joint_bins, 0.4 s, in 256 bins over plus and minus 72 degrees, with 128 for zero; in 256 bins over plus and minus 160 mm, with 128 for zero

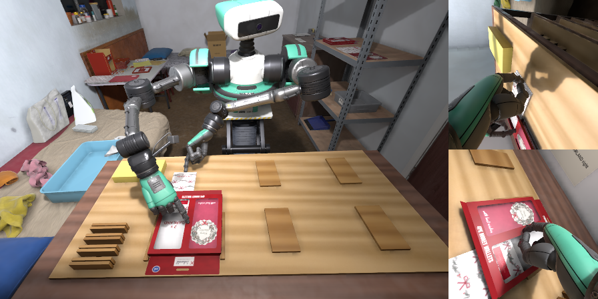R joints 100 47 -90 68 102 -61 -20, 649 -251 40, -14 -4 -99, 77 63 -13, 0, tips 33 78 94, 29 111 121, 5 40 64, -10 38 59, -22 38 55. L joints 110 2 -106 102 44 -55 14, 471 -187 40, 70 14 -70, -2 98 17, 0, tips 33 -78 94, 28 -110 121, 5 -40 64, -10 -38 59, -22 -38 55. Torso joints 175. Base. Camera 1025 -60 542, -79 -5 -60, -3 100 -5

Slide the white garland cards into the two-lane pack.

129 128 128 129 128 128 128 0 128 128 128 128 128 128 128 128 128 128 128 128 128 128 128 127 128 121 120 105 134 128 0 128 128 128 128 128 128 128 128 128 128 128 128 128 128 128 126 128 128 128
